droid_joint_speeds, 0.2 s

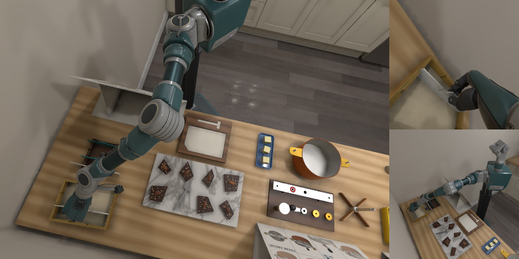R joints 100 45 125 71 -43 -23 -123, 255 -819 48, -26 -34 -90, 62 -78 11, 0, tips 14 39 125, 24 53 126, 6 55 125, -10 43 56, -22 42 50. Torso joints 758. Base. Camera 491 -525 935, -23 28 -93, 64 76 7

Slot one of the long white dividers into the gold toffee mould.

[0.00, 0.00, 0.00, 0.00, 0.00, 0.00, 0.00, 0.98, -0.001, -0.016, 0.000, -0.001, 0.009, 0.001, 0.000, 0.008, 0.001, 0.000, 0.000, 0.000, 0.000, 0.000, 0.000, 0.000, 0.000, 0.000, 0.00]
